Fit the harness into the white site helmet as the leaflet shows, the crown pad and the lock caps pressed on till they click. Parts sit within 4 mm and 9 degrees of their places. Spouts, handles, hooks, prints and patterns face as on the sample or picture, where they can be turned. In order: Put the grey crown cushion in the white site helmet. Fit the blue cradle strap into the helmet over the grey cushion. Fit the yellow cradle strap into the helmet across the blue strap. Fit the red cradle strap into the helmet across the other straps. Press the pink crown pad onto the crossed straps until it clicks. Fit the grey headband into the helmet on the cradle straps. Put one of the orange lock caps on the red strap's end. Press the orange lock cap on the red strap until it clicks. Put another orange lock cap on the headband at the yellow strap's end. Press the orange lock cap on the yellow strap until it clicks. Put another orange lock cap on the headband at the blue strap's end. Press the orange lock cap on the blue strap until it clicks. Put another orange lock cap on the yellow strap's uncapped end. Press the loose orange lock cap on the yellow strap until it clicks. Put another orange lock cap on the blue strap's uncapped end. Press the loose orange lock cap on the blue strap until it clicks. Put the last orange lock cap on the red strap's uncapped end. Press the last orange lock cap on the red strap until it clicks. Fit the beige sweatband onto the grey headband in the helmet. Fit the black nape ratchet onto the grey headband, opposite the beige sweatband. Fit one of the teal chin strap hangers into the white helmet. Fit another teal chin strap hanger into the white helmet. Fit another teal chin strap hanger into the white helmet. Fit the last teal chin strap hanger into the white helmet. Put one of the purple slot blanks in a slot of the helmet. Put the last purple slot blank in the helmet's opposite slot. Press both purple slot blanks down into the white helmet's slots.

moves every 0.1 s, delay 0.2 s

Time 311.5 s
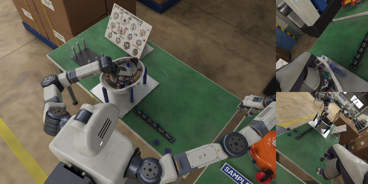C555 R632749396500600500422500562011t515528625i516565625m506544574r490541566l478539559e589711338 L480778467500600503407501464023t515480624i515427625m506456574r490460564l478461559e380749440

L537516462500519500500
L538519462499520500500
L538521462499520500500e535511501
L537523462500520500500
L536523463500520500500
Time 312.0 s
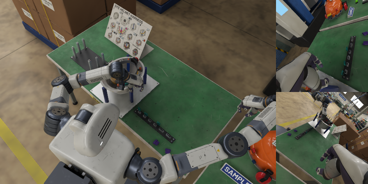C555 R632749396500600500422500562011t515528625i516565625m506544574r490541566l478539559e589711338 L497782451500600502400500494023t515480624i515427625m506456574r490460566l478461559e393754442

L536525463499520500500
L536527464499520500500
L534529465500520500500
L533532466500520500500
L529535470500519500500
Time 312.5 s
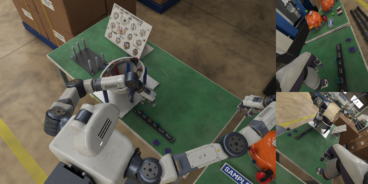C555 R632749396500600500422500562011t515528625i516565625m506544574r490541566l478539559e589711338 L515794433500600500404500527023t515480624i515427625m506456574r490460566l478461559e412759440

L526540474499519500500
L519539481500517500500
L511533489500513500500
L504522496500508499500
L500511499500504499500
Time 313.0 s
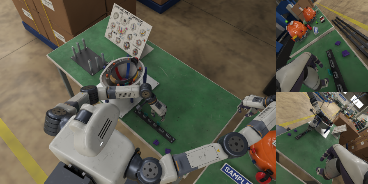C555 R632749396500600500422500562011t515528625i516565625m506544574r490541566l478539559e589711338 L528811420500600500418500557023t515480624i515427625m506456574r490460566l478461559e429765433

hold
hold
hold
L500505501500500501500
L500511501
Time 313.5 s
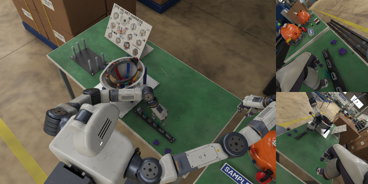C555 R632749396500600500422500562011t515528625i516565625m506544574r490541566l478539559e589711338 L529817419500600500422500563023t515480624i515427625m506456574r490460566l478461559e431767431

L500514500
L500512500
L500507500
hold
hold
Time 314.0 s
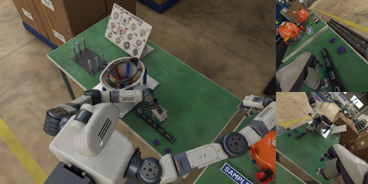C555 R632750396500600500422500562011t515528625i516565625m506544574r490541566l478539559e589711338 L530822419499600500422499563023t515480624i515427625m506456574r490460566l478461559e432768430

Lt500496500i500504500
hold
Lt500496500i500504500
Lt500497500i500504500
Lt500497500i500504500
Lt500497500i500504500
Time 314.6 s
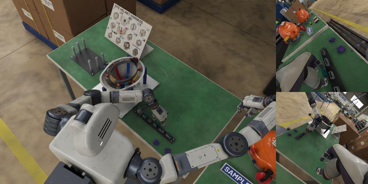C555 R632749396500600500422500562011t515528625i516565625m506544574r490541566l478539559e589711338 L530822419499600500422499563018t515476624i515430625m506456574r490460566l478461559e432768430

Lt499497500i500504500
Lt499497500i500504500
Lt499497500i500505500
Lt500499500i500502500
Lt501493498i501507498m500500498r500500499l501500499
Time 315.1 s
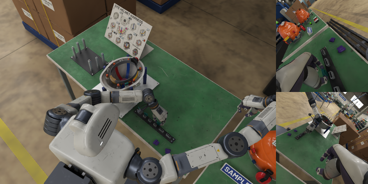C555 R632749396500600500422500562011t515528625i516565625m506544574r490541566l478539559e589711338 L530822419500600500422499563012t515473624i515435625m506456574r490460566l478461559e432768430

Lt502487497i502512496m500500497r500500497l501500497
Lt502486496i502513495m500500497
Lt501485496i502514496m500500497r500500497l501500497
Lt501485496i502513496m500500497r500500497l501500498
Lm500500497l500500498
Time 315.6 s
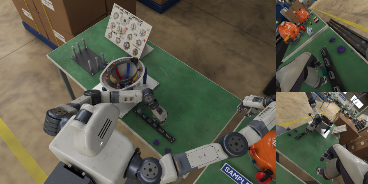C555 R632749396500600500422500562011t515528625i516565625m506544574r490541566l478539559e589711338 L530822419499600500422499563010t515472624i515437625m507456572r490460564l479461558e432768430

Lm500500497r500500497l500500498
hold
L500493500500499500500m500500497r500499497l500499498
L500482500500497500500
L500466501500495500500m500500497l500499498
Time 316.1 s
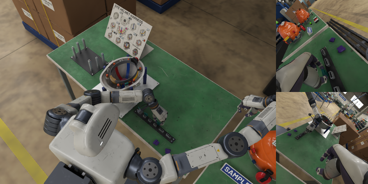C555 R632749396500600500422500562011t515528625i516565625m506544574r490541566l478539559e589711338 L530822419499600500422499563009t515471624i515437625m507456567r491460559l479461554e432768430

L498453503499492500500t502486496m500500497r499499499e493483515
L496445507499490500500e491479518
L493444512500488500500
L490445518500488500500m500499499r500499499l500499499
L486449525500489500500
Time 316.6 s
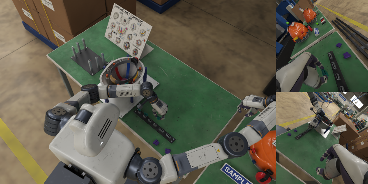C555 R632749396500600500422500562011t515528625i516565625m506544574r490541566l478539559e589711338 L529803420500600500415500553009t515471624i515437625m507456563r490459557l479459552e429763435

L481454532500489500500
L478461538500489500500
L476469543500488500500
L474476547499488500500
L472482548500489500500
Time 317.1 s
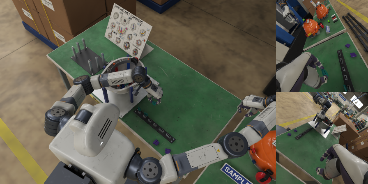C555 R632749396500600500422500562011t515528625i516565625m506544574r490541566l478539559e589711338 L520780435500600500407500536010t515471624i515437625m507455562r490458556l478459551e421753443

L471486550500489500500
L471489551500489501500
L471491551500488501500
L471491551500488500500e478488504
L471492550500489500500e479488503
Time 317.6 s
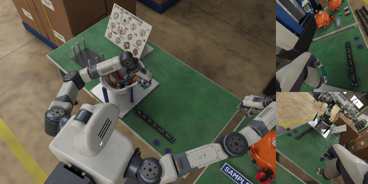C555 R632749396500600500422500562011t515528625i516565625m506544574r490541566l478539559e589711338 L506772458500600499401500517010t515471624i515437625m507455562r490458556l478459551e408748446

L471491551500489500500
L471491551501489500500
L471491551501488500500
L471492550501488500500
L471493551500488500500
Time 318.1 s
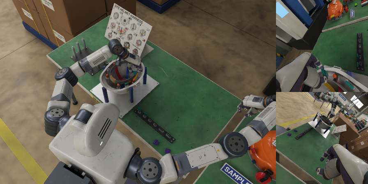C555 R632749396500600500422500562011t515528625i516565625m506544574r490541566l478539559e589711337 L491768483500600500400500498010t515471624i515437625m507455562r490458556l478459551e399742447

L471495552500488500500
L471500551500489500500
L471504550501489500500
L474511545501489500500
L480520536501490501500
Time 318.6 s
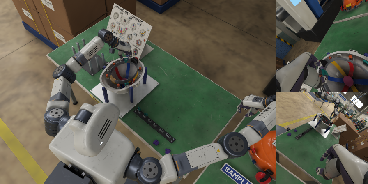C555 R632749396500600500422500562011t515528625i516565625m506544574r490541566l478539559e589711337 L476766507501600499402501478010t515471624i515437625m507455562r490458556l478459551e397738448

L487525525500492501500
L493525513500495500500
L497520505501497500500
L499511500501498500500
hold
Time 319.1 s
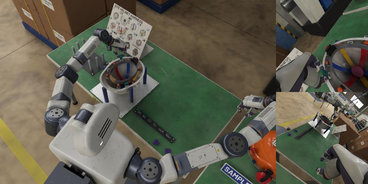C555 R632750396500600500422500562011t515528625i516565625m506544574r490541566l478539559e589711337 L469774520500600499406500466010t515471624i515437625m507455562r490458556l478459551e400738449

hold
hold
hold
L501502501
L502504502499500501500
L503506502t500486496r500499500
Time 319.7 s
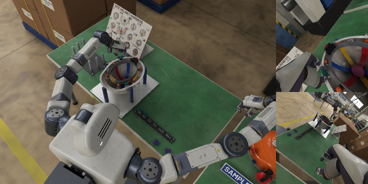C555 R632750396500600500422500562011t515528625i516565625m506544574r490541566l478539559e589711338 L468777520500600500407500464010t515471624i515437625m507455562r490458556l478459551e399740448

L502506501
L501506500e499500500
L500506500e498499500
L500506500
L500506500
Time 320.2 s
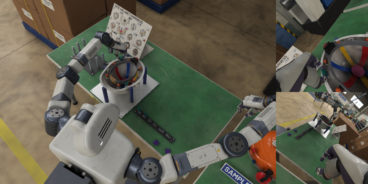C555 R632750396500600500422500562011t515528625i516565625m506544574r490541566l478539559e589711338 L469780521499600499407499464010t514471624i515437625m507455562r490457556l478459551e401740448

L500507500
L500506500
hold
hold
hold
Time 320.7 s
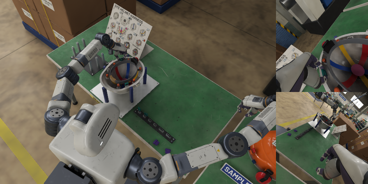C555 R632750396500600500422500562011t515528625i516565625m506544574r490541566l478539559e589711338 L469783521500600499407499464010t514471624i515437625m507455562r490457556l478459551e401740448

Lt501492498i501508498
Lt500499500i500501500
Lt500502500i500498500
Lt500504500i500496500
Lt500508500i500491500m500500502r500501502l500501501
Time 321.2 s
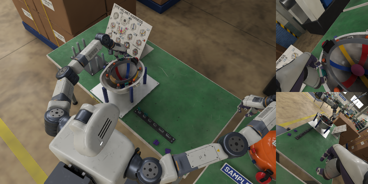C555 R632749396500600500422500562011t515528625i516565625m506544574r490541566l478539559e589711338 L469783521500600499407499464011t514472624i515437626m507455562r490457556l478459551e401741448

Lt501508500i500491500m500501507l500501503
Lt501504500i500494500m500502508r500502506l501502504
Lm499501507r500501504l501501505
Lm499500505l500501503
Lr500500502l500500502
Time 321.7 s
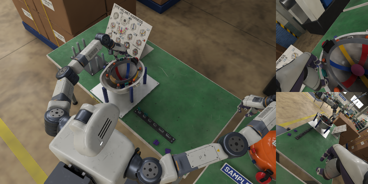C555 R632749396500600500422500562011t515528625i516565625m506544574r490541566l478539559e589711338 L469783521500600499407499464023t515480624i515426626m507457569r490459560l479460554e401741448

Lm500500502l500500502
Lr500500502
L500496500m500500501r500500502l500500502
L500487500500499501500r500500502
L501478497500495501500
L504474491500490500500r500501501l501500501
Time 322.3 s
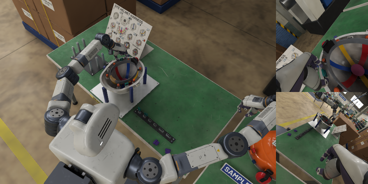C555 R632749396500600500422500562011t515528625i516565625m506544574r490541566l478539559e589711338 L469783521500600499407499464023t515480624i515426626m506457573r490459564l478461558e401741448

L507477481500486500500r500501501
L511483471500483500500
L514491463500481500500
L515497460500480500500
L515501459500480500500
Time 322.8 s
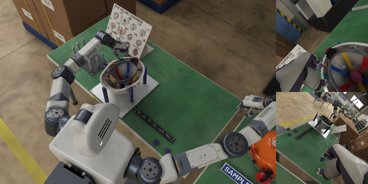C555 R632749396500600500422500562011t515528625i516565625m506544574r490541566l478539559e589711338 L472772515499600499414499449023t515480624i515426626m506457574r490460566l479461560e394739448

L515502459500479499500
L516503459500479499500
L516502460500480500500
L517503459499480500500e513506501
L516503459499480500500
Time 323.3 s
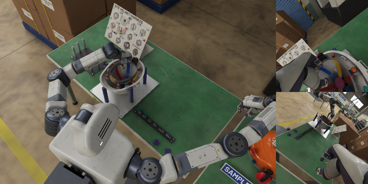C555 R632749396500600500422500562011t515528625i516565625m506544574r490541566l478539559e589711338 L478772497500600500433500425023t515480624i515426626m506457574r490460566l479461560e389742445

L516503460499479500500
L516503459500479500500
L516503459500479500500
L515503459500480500500
L515504460499480501500
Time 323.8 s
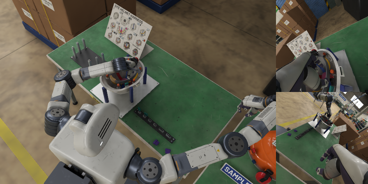C555 R632749396500600500422500562011t515528625i516565625m506544574r490541566l478539559e589711338 L486773478500600499462500407023t515480624i515426626m506457574r490460566l479461560e398747446

L515506460499480501500e540508495
L515511461499480501500e538501497
L515517464500480500500e533485503
L512526470500480500500e529476506
L508532478500480500500e526480503
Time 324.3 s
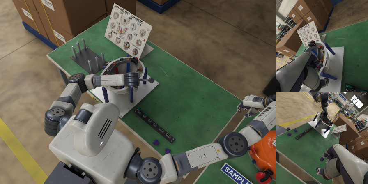C555 R632749396500600500422500562011t515528625i516565625m506544574r490541566l478539559e589711338 L495776456500600499499499400023t515480624i515426626m506457574r490460566l479461560e415751444

L505539485499479500500e523491498
L503541492499480500500e520498496
L501543496499480500500e518501495
L500543499500480500500e517503494
L500542500500480500500e518502493
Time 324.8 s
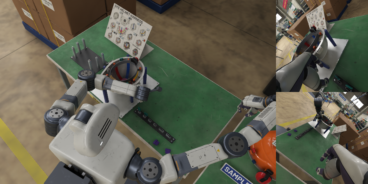C555 R632749396500600500422500562011t515528625i516565625m506544574r490541566l478539559e589711338 L499792446500600499532499405023t515480624i515426626m506457574r490460566l479461560e428744445

L500542500500480500500e517508491
L500537501500482500500e514514489
L500528500500487500500e509516490
L500518500500492500500e505511493
hold
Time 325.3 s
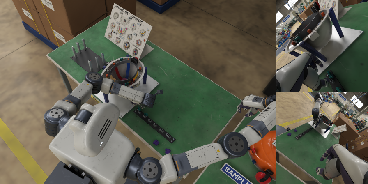C555 R632750396500600500422500562011t515528625i516565625m506544574r490541566l478539559e589711338 L499811446500600500559500419023t515480624i515426626m506457574r490460566l479461560e436748441

hold
hold
L500500500
L500501500
L500505500
L500510500
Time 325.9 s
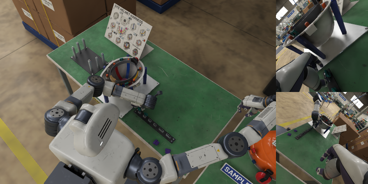C555 R632749396500600500422500562011t515528625i516565625m506544574r490541566l478539559e589711338 L499817446500600500567500426023t515480624i515426626m506457574r490460566l479461560e437750440

L500513500500501500500
L500512500
L500508500
hold
hold
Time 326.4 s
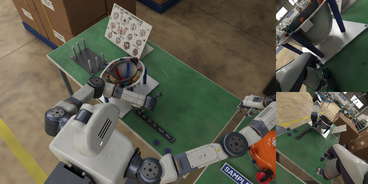C555 R632749396500600500422500562011t515528625i516565625m506544574r490541566l478539559e589711338 L499822446500600500566500425023t515480624i515426626m506457574r490460566l479461560e437752439

hold
Lt500496500i500505500
hold
L500500500t500496500i500506500
Lt500496500i500506500
Li500506500
Lt500497500i500506500
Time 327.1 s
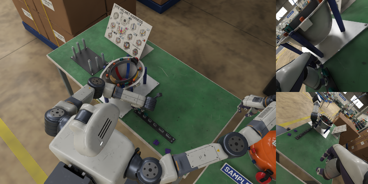C555 R632749396500600500422500562011t515528625i516565625m506544574r490541566l478539559e589711338 L499822446500600500566500425018t515476624i515430626m506457574r490460566l479461560e437753438

Lt500496500i500506500
hold
Lt500496499i501506498
Lt501491497i502510496m500500497r500500498l500500498
Lt501486496i502515495r500500497
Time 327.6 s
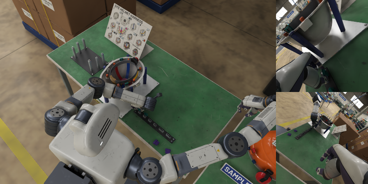C555 R632749396500600500422500562011t515528625i516565625m506544574r490541566l478539559e589711338 L499822446500600500566500425011t515473625i515437626m506457574r490460566l479461560e437753438

Lt501485496i502513496m500500497l501500497
Lm500500497r500500497
Lm500500497r500500497l501500497
Lm500500497
Lm500500497r500500497l500500498
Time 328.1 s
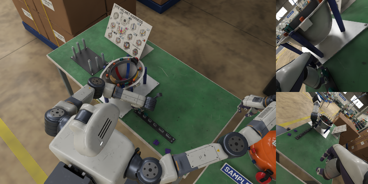C555 R632749396500600500422500562011t515528625i516565625m506544574r490541566l478539559e589711338 L499822446500600500566500425010t515473624i516439625m506456570r491460563l479461557e437753438

Lm500500497l500500498
L500499500m500500497r499499497l500500498
L500490500
L500479500500502500500m500499498l500499498
L500463500500507500500e494479512
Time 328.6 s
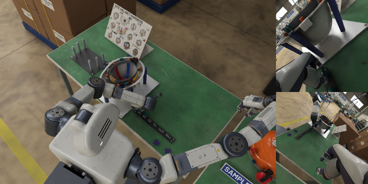C555 R632749396500600500422500562011t515528625i516565625m506544574r490541566l478539559e589711338 L499822446500600500566500425010t515473624i516439625m506456566r491460559l479461553e437753438

L500451500500512500500t502486496m500499498r500499499l500499499e493466517
L500442502500515500500e493448521
L498440503500516500500e493434521
L494441507500516500500r500498499l500499499e488428518
L489443511500516500500e480431514
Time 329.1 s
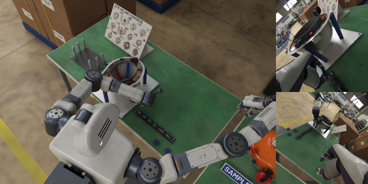C555 R632749396500600500422500562011t515528625i516565625m506544574r490541566l478539559e589711338 L499804446500600500555500417010t515472624i516438626m506455563r490459557l478459551e435740444

L483446518500516500500e467444511
L478451524499516500500
L472458531499516501500
L467465536500516500500
L463474540500516500500e438484500
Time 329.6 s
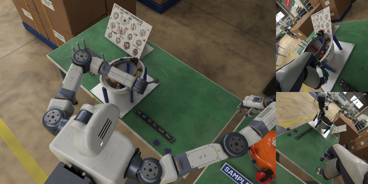C555 R632750396499600500422500562011t515528625i516565625m506544574r490541566l478539559e589711338 L493777452501600500531500405010t516472624i516438626m506455563r490457556l478458551e423711451

L462481542500516500500e435495497
L461488544500516500500e438502493
L460494544501516500500e439505489
L459497545501516500500e443505486
L459500545501516500500e448505484
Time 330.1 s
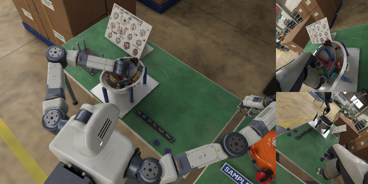C555 R632749396500600500422500562011t515528625i516565625m506544574r490541566l478539559e589711338 L475765471500600499504499400010t516472624i516438626m506455563r490457556l478458551e393706450

L460505544500516500500
L460511543500516500500
L466518537500515500500
L473525530501513500500
L484528518500510500500
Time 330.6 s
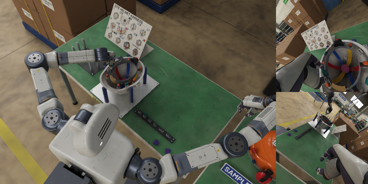C555 R632749396500600500422500562011t515528625i516565625m506544574r490541566l478539559e589711338 L457765490500600499480499402010t516472624i516438626m506455563r490457556l478458551e370709442

L493526508500507500500
L499516502500504500500
L500507500501502500500
hold
hold
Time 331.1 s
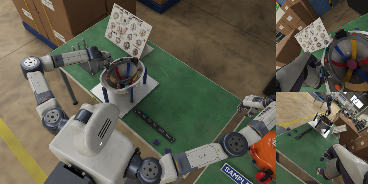C555 R632749396500600500422500562011t515528625i516565625m506544574r490541566l478539559e589711338 L448776500500600499463499407010t516472624i516438626m506455563r490457556l478458551e365714440

hold
L500501500
L501503501501499500500
L501505502502498501500
L501506502
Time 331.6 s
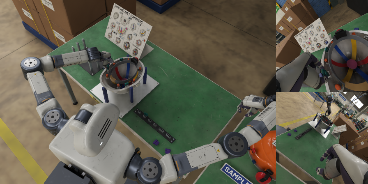C555 R632749396500600500422500562011t515528625i516565625m506544574r490541566l478539559e589711338 L448777500500600500462500407010t516472624i516438626m506455563r490457556l478458551e365714440

L500506501
L500506501
L500507500
L500507500
L500507500
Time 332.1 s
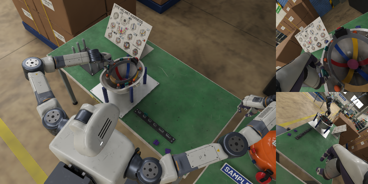C555 R632749396500600500422500562011t515528625i516565625m506544574r490541566l478539559e589711338 L448780501499600502464501407010t516472624i516438626m506455563r490457556l478458551e366715440

L500506500e500499501
L500505500e500499500
Le499499500
hold
hold
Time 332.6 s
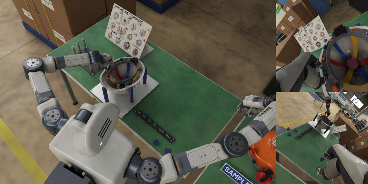C555 R632749396500600500422500562011t515528625i516565625m506544574r490541566l478539559e589711337 L448783501499600502464501407010t516472624i516438626m506455563r490457556l478458551e366715441

hold
R489506504499500501500t500492499i500508500 Lt502491498i501509497
R477513509 Lt500498500i500502500
R462522513498499502500 Lt500502500i500499500
R454526516497499502500 L500498499t500504500i500497500
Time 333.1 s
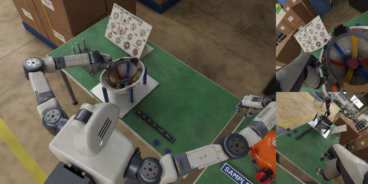C555 R629751397499600499422500562017t515525625i516569625m506544574r490541566l478539559e590711336 L448783501499600502464501407011t516472624i516438626m506455563r490457556l478458551e366716441

R449529519497498503500 L500490500t500505500i500492500m500500501r500500501l500500501
R448529519497499503500e502513489 L498479501t500505500i500492500m500501505r500500503l500501503
R447529519497499503500e501510494 L492471503t499501500i499495500m500501506r500501503l501503504
R448529518497499503500 L483468504m500500506r500502507l500501504
R448529519497499503500 L468468509m500500506r500501504l500501502e477491485
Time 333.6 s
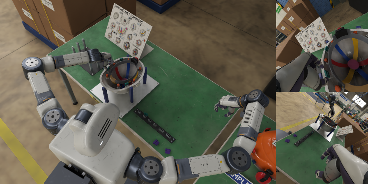C555 R606764404496600494421501561023t515521624i516573625m506544574r490541566l478539559e592720325 L447778501499600502464501407020t516478624i516430626m506456566r490457558l478459552e366715440

R448529519497499503500 L455470513m500500505r500500504l500500502e473491481
R448529519497499503500 L446474516499500500500m500501504r500500502
R447530519497499503500 L443476516m500500502l501500502
R448529519497499503500 L443479516r500500502
R448529519497499503500e494512521 L443481516r500500502l500500502
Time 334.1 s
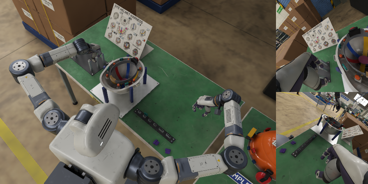C555 R583776412492599488420501559023t515521624i516573625m506544574r490541566l478539559e591725327 L432765505499600502464501407019t515477624i515429626m506456573r490459564l478461556e355711433

R449529519497499503500e493511523 L443482516499500500500r500501501l500500502
R449529519497499503500 L443482517r500501501
R448530519497499503500 L443483516
R449529519497499503500 L447484515500500500500
R448529519497498502500 L457487512
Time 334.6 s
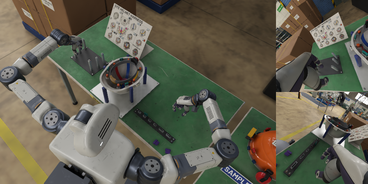C555 R555792421487597482418500558023t515521624i516573625m506544574r490541566l478539559e588732338 L401754513500600500464500407019t515477624i515429626m506456574r490460566l478461559e345712423

R449529519497498502500e481517532 L469490509
R449529519497499502500e479516533 L484495505500500500500
R449529519497499503500e477515532
R449529518497499503500
R452527517497499502500
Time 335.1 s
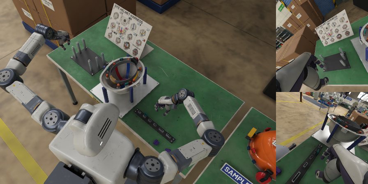C555 R533805429485596476417500556023t515521624i516573625m506544574r490541566l478539559e579741352 L385749517500600500464500407019t515477624i515429626m506456574r490460566l478461559e343712420

R461522514498500501500 L500500500
R472515510499500501500
R485508505
R495503502
hold
